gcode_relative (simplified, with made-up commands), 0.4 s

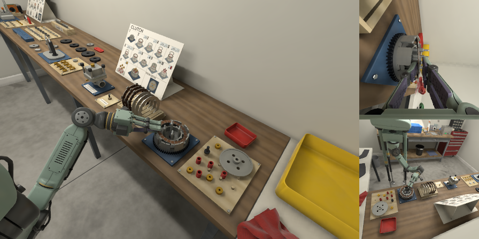R 643 150 78, 79 -58 -20, 16 -12 98, 14. Base. Camera 378 -246 547, 52 54 -66, 76 -64 8

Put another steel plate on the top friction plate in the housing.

G91 G1 X-14.0 Y10.5 Z3.5 A0.0 B0.0 C0.0 S7.8
